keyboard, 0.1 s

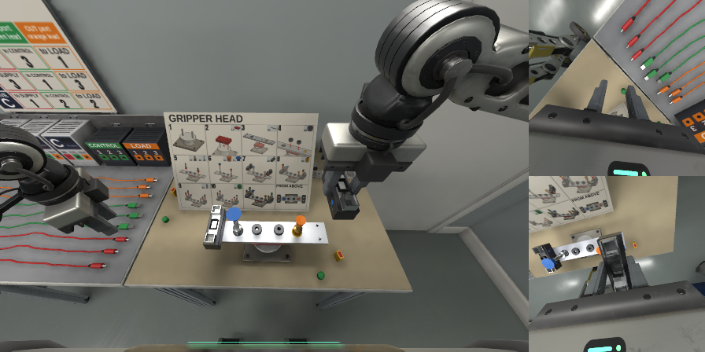R 136 251 191, -1 100 5, 100 1 -1, 36. L -350 367 183, 0 100 0, -54 0 84, 34. Base. Head 0 49. Camera 1360, 0 75 66, 100 0 0

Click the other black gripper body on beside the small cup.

R> a1 x35 B 0 0 -0.5
